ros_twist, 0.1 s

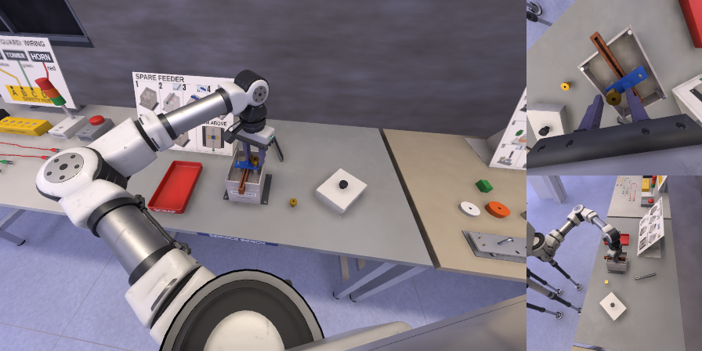R 689 -87 151, 0 0 -100, 67 74 0, 40. Base. Camera 246 -17 582, 64 -14 -75, -22 -98 0

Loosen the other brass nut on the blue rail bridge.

twist: {linear: {x: 0.000, y: 0.000, z: 0.000}, angular: {x: 0.00, y: 0.00, z: 0.00}}
gripper: {position: 0.020}
cmd_vel: {linear: {x: 0.000, y: 0.000}, angular: {z: 0.00}}
